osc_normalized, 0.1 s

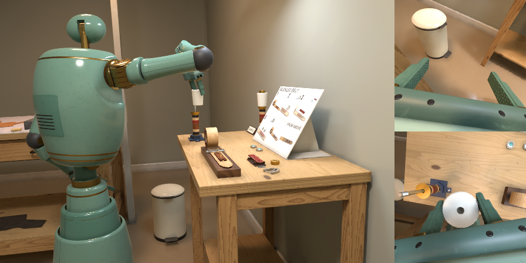R 444 -329 1116, 28 -13 -95, -42 -91 1, 57. L 296 226 599, 81 -22 -54, -33 -94 -12, 110. Base. Camera -841 -1236 1201, 80 58 -17, 58 -81 -4

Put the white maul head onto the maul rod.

[0.029, 0.037, 0.035, -0.007, 0.004, 0.117, 0.17, 0.000, 0.000, 0.000, 0.000, 0.000, 0.000, -1.00, 0.000, 0.000, 0.000]
